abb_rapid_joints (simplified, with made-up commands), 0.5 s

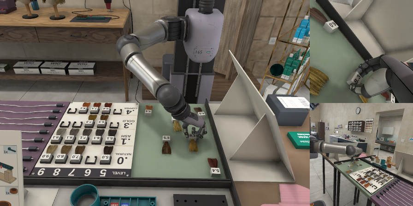R joints 90 43 78 80 -54 -59 -67, 529 -87 883, 0 0 -100, -1 100 0, 23, tips 13 22 104, 20 57 105, 5 56 105, -8 35 50. Torso joints 752. Base. Camera 1108 -225 1433, -82 0 -58, -1 100 1
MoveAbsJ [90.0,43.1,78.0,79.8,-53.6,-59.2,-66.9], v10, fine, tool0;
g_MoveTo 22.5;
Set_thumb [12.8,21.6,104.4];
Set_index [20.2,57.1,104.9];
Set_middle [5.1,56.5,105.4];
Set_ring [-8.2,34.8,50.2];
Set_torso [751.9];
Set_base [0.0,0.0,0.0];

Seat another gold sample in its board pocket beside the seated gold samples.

MoveAbsJ [97.5,47.8,76.9,83.4,-56.7,-56.1,-49.5], v150, fine, tool0;
g_MoveTo 7.7;
Set_thumb [13.6,28.2,102.7];
Set_index [20.0,54.9,104.4];
Set_middle [5.0,52.5,104.3];
Set_ring [-8.2,34.8,50.1];
Set_torso [750.1];
Set_base [0.1,-0.1,0.0];
